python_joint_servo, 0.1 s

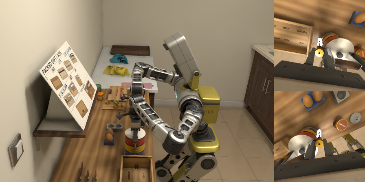R joints 107 -7 -90 84 -73 90 106, 345 124 165, 0 0 -100, -25 -97 0, 25. L joints 100 68 -82 124 -76 103 58, 342 264 165, -1 0 -100, 0 -100 0, 27. Torso joints 348. Base. Camera 336 1408 981, 1 -90 -43, -100 -2 3
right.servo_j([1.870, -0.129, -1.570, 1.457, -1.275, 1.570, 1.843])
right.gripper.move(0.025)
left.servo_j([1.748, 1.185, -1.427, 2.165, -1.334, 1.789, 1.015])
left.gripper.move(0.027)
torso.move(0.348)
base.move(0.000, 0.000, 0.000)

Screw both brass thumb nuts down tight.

right.servo_j([1.905, -0.131, -1.605, 1.455, -1.234, 1.537, 2.293])
right.gripper.move(0.020)
left.servo_j([1.711, 1.189, -1.384, 2.167, -1.340, 1.798, 0.535])
left.gripper.move(0.021)
